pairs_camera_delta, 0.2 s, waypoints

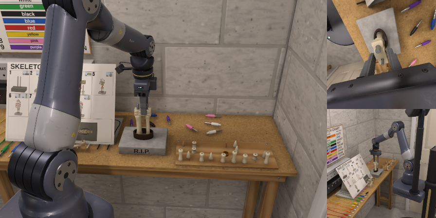R -66 -3 1041, 1 87 49, 7 -49 87, 32. Base. Camera 674, -1 -87 -50

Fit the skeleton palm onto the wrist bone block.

position x=-14 y=-29 z=-19 rotation rx=+0.0 ry=-4.4 rz=-2.6 | base forward=+0 left=+0 turn_left=+0.0
